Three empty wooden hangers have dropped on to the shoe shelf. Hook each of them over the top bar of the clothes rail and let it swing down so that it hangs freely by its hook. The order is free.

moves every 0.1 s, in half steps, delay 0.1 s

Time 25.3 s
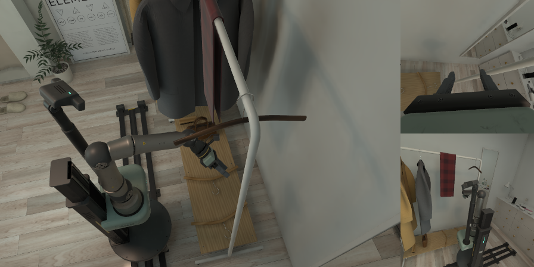C558 R519811394568563462509442419060e398747387

R498610507528500507500
R498610507528500507500
R495610507528500507500e539508557
R494608508528500507500e544512557
R497594508524500505500
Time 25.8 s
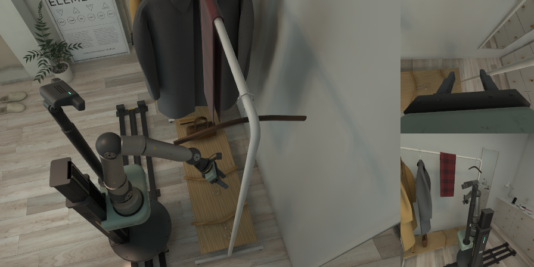C558 R519842396563575480511466407060e407748399

R497584503521500505500
R494580505521500505500
R494578505518500505500
R494578505518498505500
R491586505518498505500
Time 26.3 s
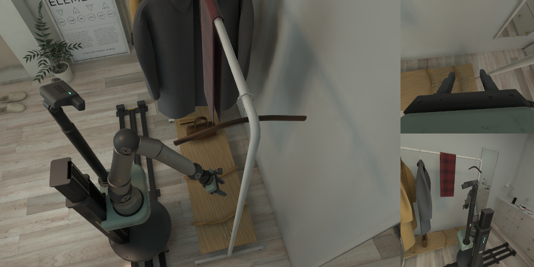C558 R518864398560580495511485402060e422752403

R490600504517500503500e582536506
R490608504513500502500e589550529
R490608501507500502500e592560540
R489606500e587568544
R487606501501500501500e584578547
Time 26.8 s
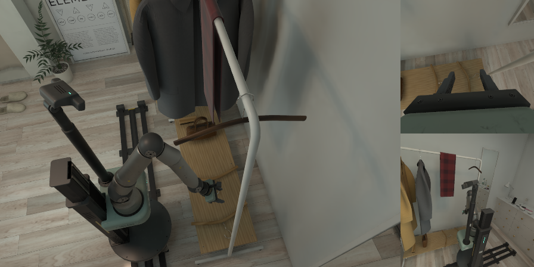C558 R515894399557582507512500401060e445764406

R486608499e582588544
R486606499
R483608499
R482606498
R480606496
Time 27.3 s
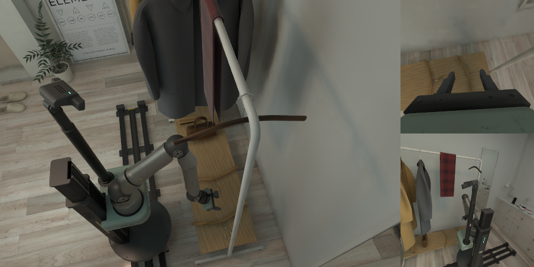C558 R512924399557582507512500401060e467789417

R479606498e546612526
R479606498
R476604498
R473604495
R473604498
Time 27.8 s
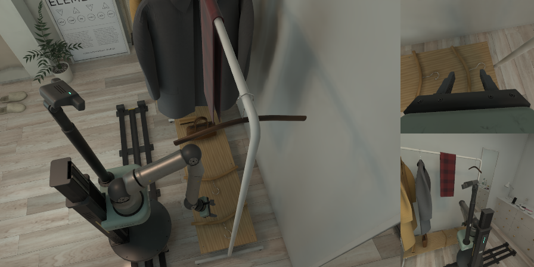C558 R506953398557582507512500401060e479820422

R472600496e508610509
R472596496
R475580496
R482554498
R490528498
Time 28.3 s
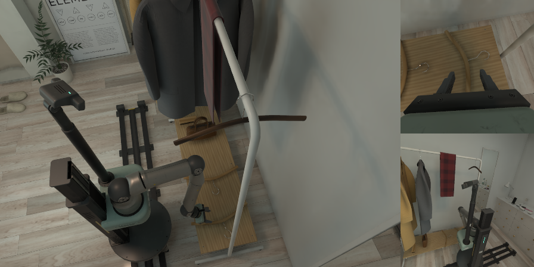C558 R498980397557582507512500401060e482848423

R496512498
hold
hold
R504512502
R511530503500500500496
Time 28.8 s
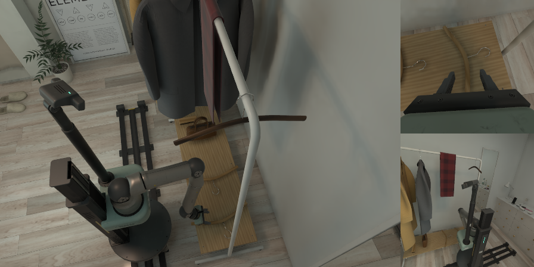C558 R497984397557582507512500401060e481852423

R521554505
R531574507500500500496
R534586507
R531584507500500500495e482574492
R524574505e480566494
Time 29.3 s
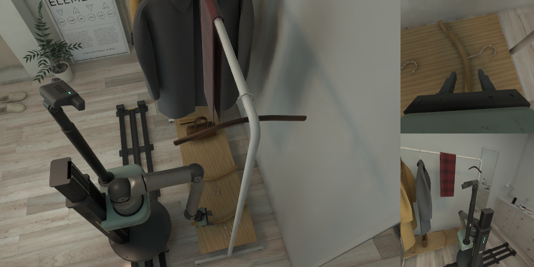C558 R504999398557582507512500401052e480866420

R515560505e483554488
R507546502
R500536500
R500524500
R500514500500498500497
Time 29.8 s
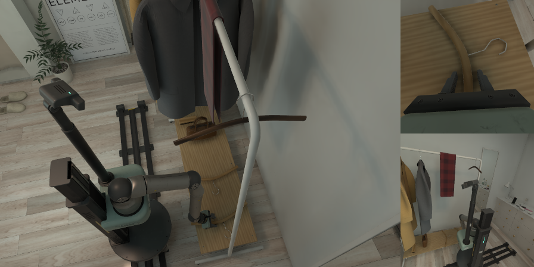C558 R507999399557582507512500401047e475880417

R499506499500498500497
hold
hold
R500500500500500500460
R500500500500500500460
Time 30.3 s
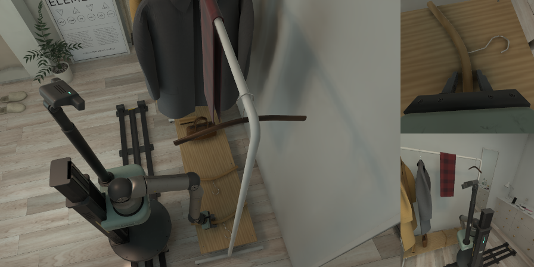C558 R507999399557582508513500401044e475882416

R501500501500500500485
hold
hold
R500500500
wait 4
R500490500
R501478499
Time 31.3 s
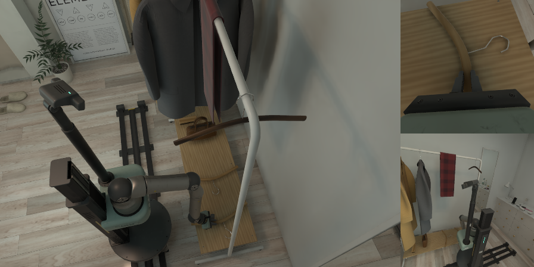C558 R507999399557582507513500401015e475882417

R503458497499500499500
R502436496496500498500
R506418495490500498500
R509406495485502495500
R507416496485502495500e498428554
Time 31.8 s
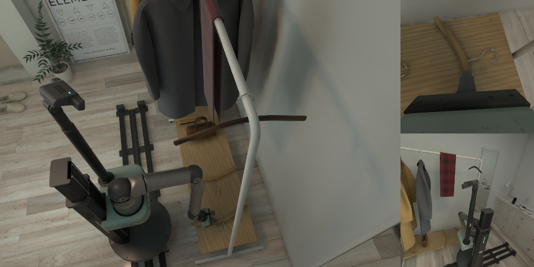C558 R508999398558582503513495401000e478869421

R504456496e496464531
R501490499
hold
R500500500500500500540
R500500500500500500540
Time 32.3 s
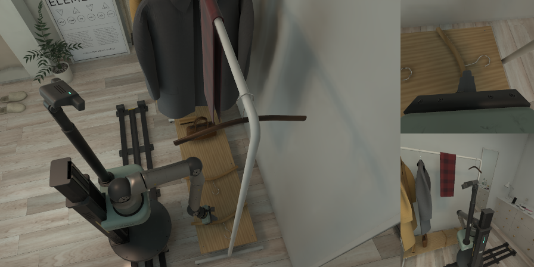C558 R509993397559581498512489401000e478860428

R500500500500500500540
R500500500500500500521
hold
hold
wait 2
R499516501503500500496
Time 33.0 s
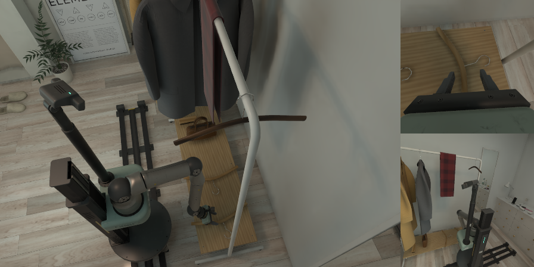C558 R509993397559581498512489401060e478860428

R497534503506500500492
R494558505510500502500
R494574508513500505495
R494574505511500503500
R496564504507500502500
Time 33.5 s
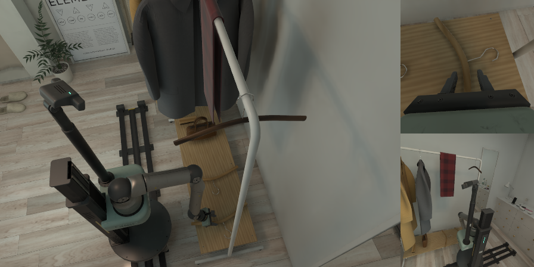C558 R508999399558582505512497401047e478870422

R497550503504500502500
R499536501
R500524500
R500516500500500500497
hold
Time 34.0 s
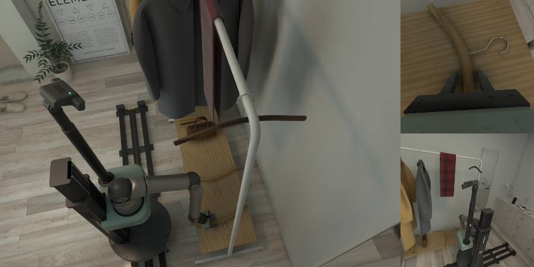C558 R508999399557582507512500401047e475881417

hold
R501502499500500500460
R501502499500500500460
R501502501500500500484
hold
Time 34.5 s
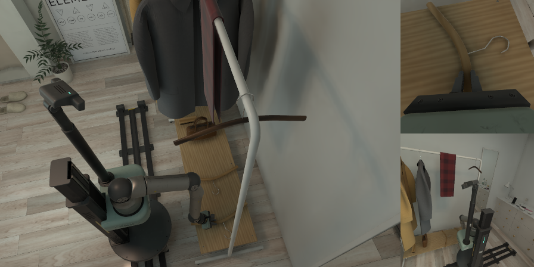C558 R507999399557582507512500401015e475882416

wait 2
R500492500
R500478500
R501456499499500499500
R503436497496500498500e513444529
R504418496490500498500
R507404496486500497500
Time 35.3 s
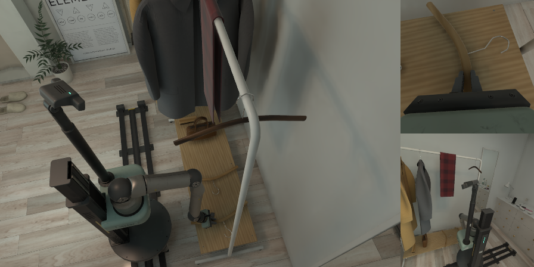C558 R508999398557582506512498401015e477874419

R507396496483502494500
R507394496480502494500
R507392496480502494500
R507390496480502494500e472416564
R507390496479500492500
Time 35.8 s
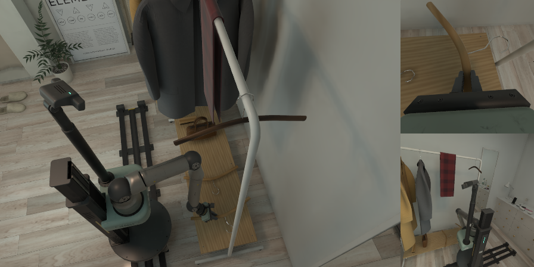C558 R509981397561579492510482402015e477849434

R507392496479500492500
R507392493480502494500
R507392496480502494500
R506392497480502494500
R506390497480502494500
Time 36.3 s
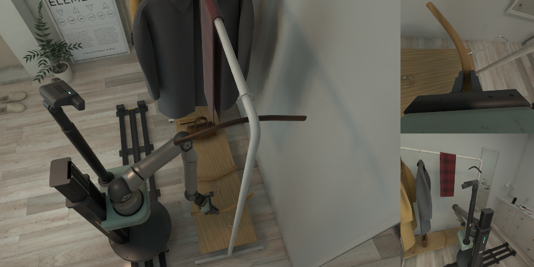C558 R511950396565573477508463407015e466826449

R507390496479502492500
R507390496478502493500
R507390496479502495500
R504390496480500494500
R504390496481500491500
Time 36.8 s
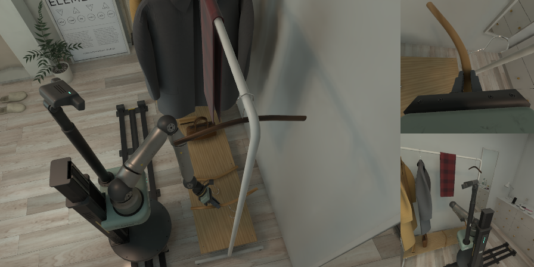C558 R512919395567563462505445416015e447806459

R506388497479502492500e408474539
R506388497479502492500e405482539
R506388497479502492500e409492538
R506390497480502494500e414504536
R506390497480502494500e417514534
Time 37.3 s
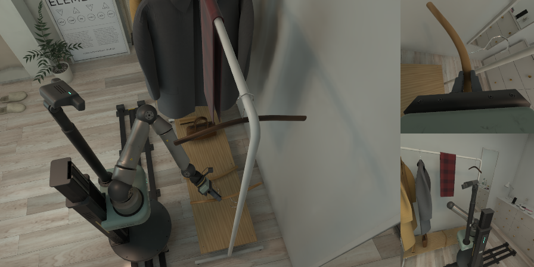C558 R513892394570552452501432427015e423797468

R504388496479500492500
R506388497479500492500
R506388497479502492500
R506388497479502492500
R504388499479502492500
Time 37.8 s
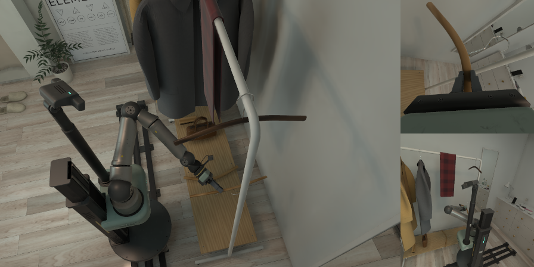C558 R515861393572539443496419441015e404802475

R504388499479502492500
R504388499479502492500
R506388497479500492500
R504388496480500494500
R503386497479502495500
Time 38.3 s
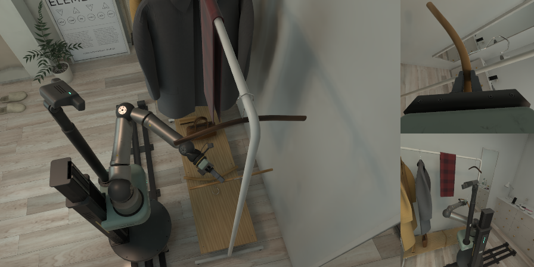C558 R516830393573522435490410458015e396807478

R503388500479502492500
R504388499479500492500
R504388499479500492500
R504388499479502492500
R503388500480502494500
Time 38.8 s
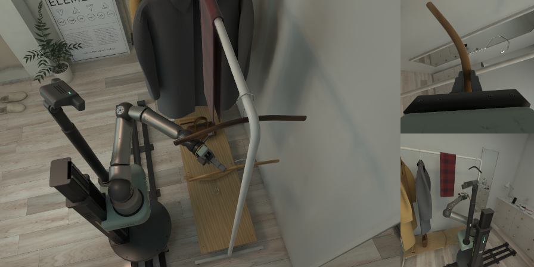C558 R517795392573504432485404478015e397806478

R503388497480502494500
R503388497480500494500
R504388502480500494500
R501388501482500492500e525482488
R504390502483500494500
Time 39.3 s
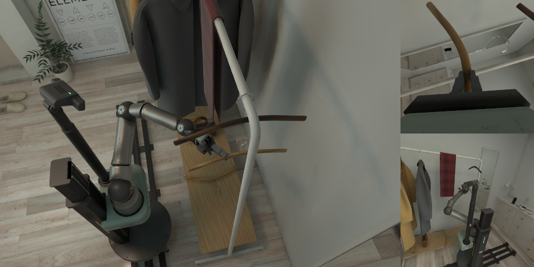C558 R518764392572488432479402496015e401801475

R503390500489500497500
R501392499494500497500
R501396499497500497500
R503404500
R503428500
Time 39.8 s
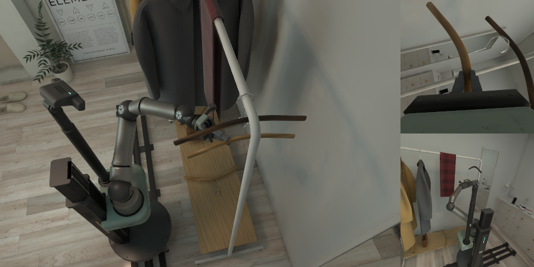C558 R519734392571480433477403505015e406789468

R501456499
R500478500
hold
hold
hold
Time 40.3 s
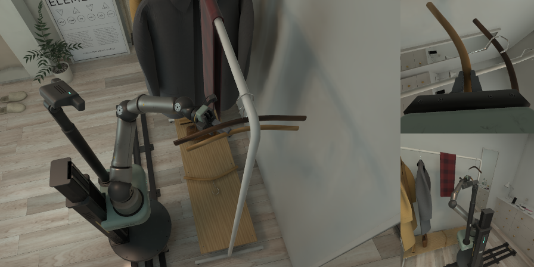C558 R519723392571479433477403505015e407783463

hold
R503480500499500499500
R506458500
R507432499499500499500
R508412500497500497500
R511404500496500498500e536462453
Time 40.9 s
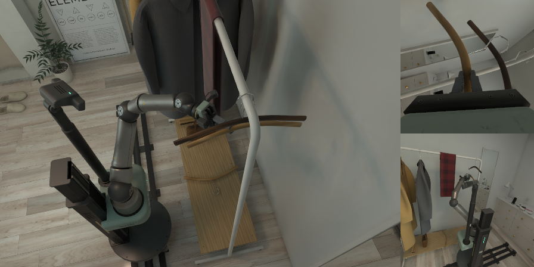C558 R520714392571478433476403506015e409779459

R511404500496498498500
R511402500496498498500
R510402499494500497500
R507414499
R499426499497498497500
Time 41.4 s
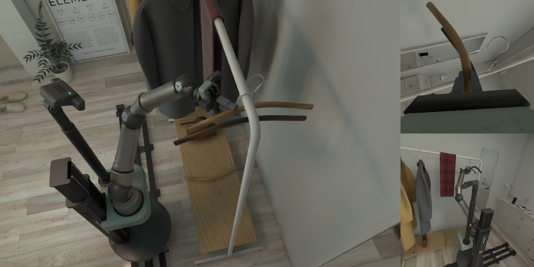C558 R523688392571476434476403509015e420768443

R486444497497498497500
R478464496496500498500
R473480498
R470492495501500499500
R472502496504500499500
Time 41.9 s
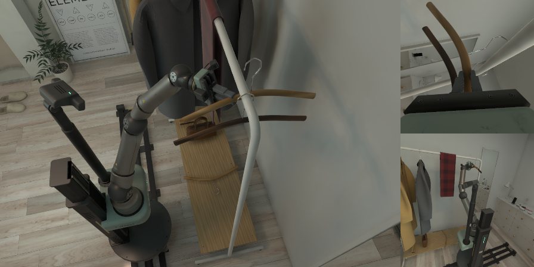C558 R519674391571473435475404512015e423762432

R475510499506500500500
R479516501507500502500
R480518502508500500500
R486520505510500502500
R488522505510500502500
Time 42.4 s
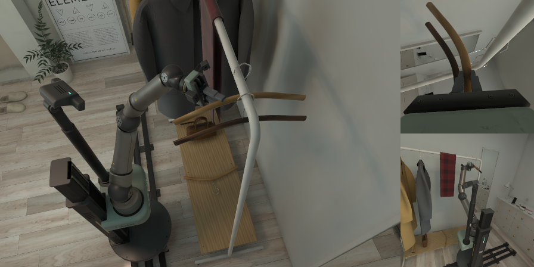C558 R512677391571478434475403506015e415762436

R491522502510500502500
R496522504510500502500e497508514
R498518504507500502500e500506511
R498512504504500502500
R499506501503500500500
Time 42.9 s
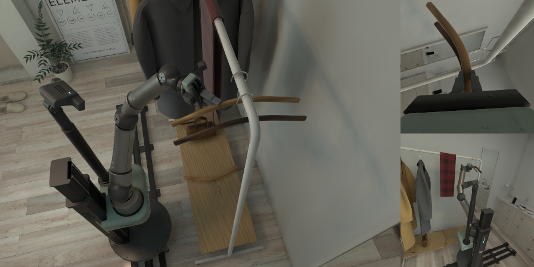C558 R510683392572485432477403497015e413763440

R500502500
hold
hold
R500500500500500500530
hold
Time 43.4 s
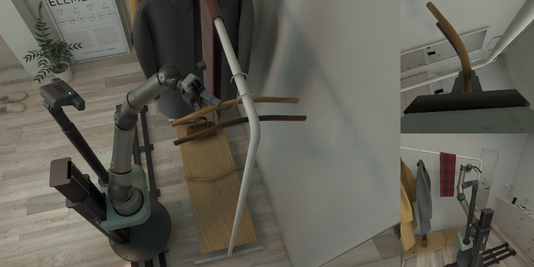C558 R510684392572486432478403496017e412763440

hold
hold
hold
hold
R494500508
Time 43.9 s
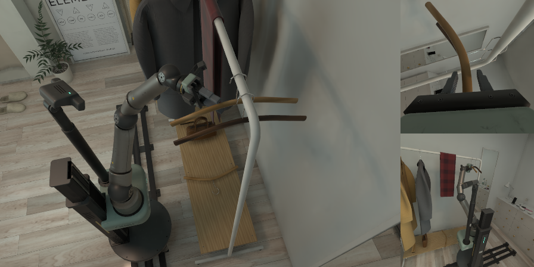C558 R510684392572486432478403496045e412763440

R487502518
R475506534
R466510545
R466524545
R476542536
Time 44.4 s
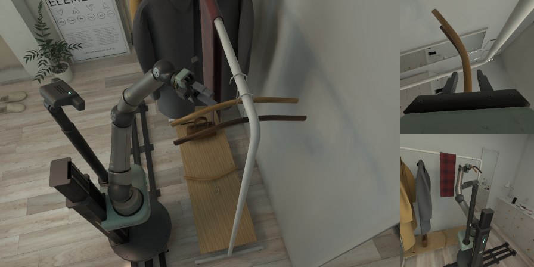C558 R504686400572486432478403496045e407765444

R491568522
R502592511503500500500
R508604506
R510608502504500502500e478556553
R510610502508500503500
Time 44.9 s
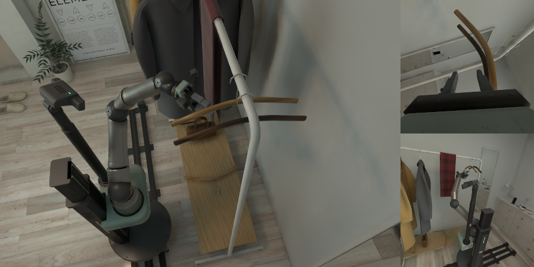C558 R503709405572487432477403495045e397777459

R511612503511500503500
R510612505514500503500
R510612505517500503505
R510612505520500504500
R511614506518500505505
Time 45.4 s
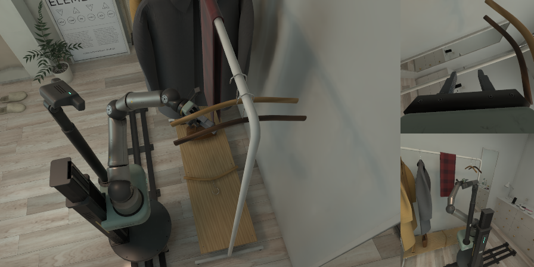C558 R506740406573497431480404483050e391790469

R508614506518500505500
R508614506521500505505
R507614507521500505500e491532517
R507612507518500505500
R507612510518500505500
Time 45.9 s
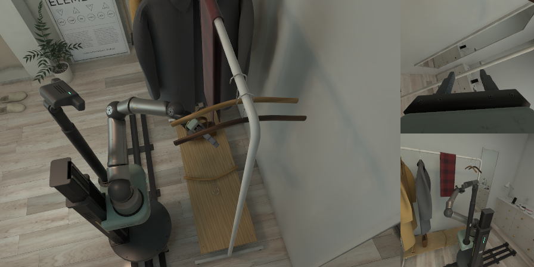C558 R508772408573512432483408466060e387799475

R507612510520500504500
R505612512520500504500
R505612512518498505500
R504612513518498505500
R504612513520500504500
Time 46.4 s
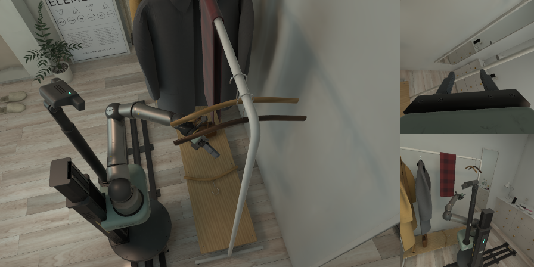C558 R510803410572526436487415450060e384806477

R502612514520500504500e497516506
R502612514518498505500e498514504
R502612517518498505500
R501612518520500504500
R498610518520500504500
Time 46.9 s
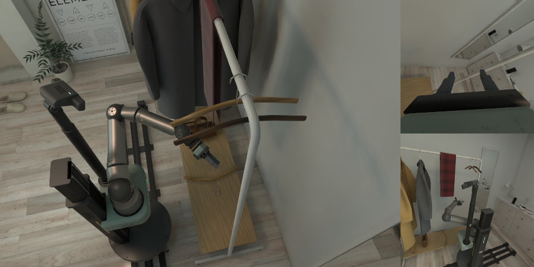C558 R510831414572538442489423437060e383810479

R498610518518500505500
R498610521518498505500
R496610522520498504500
R496610522520500504500
R496610525518500505500
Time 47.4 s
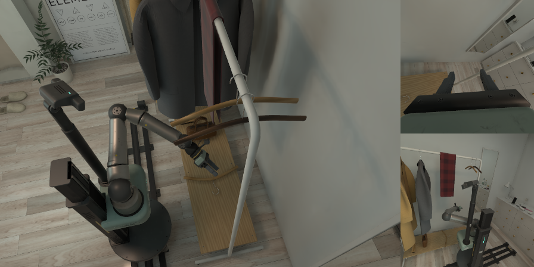C558 R510865420570551451492437423060e386810479

R493610528518498505500
R490608528520498504500
R492606529520498504500
R490606531518498505500
R487606533518500505500e579478482
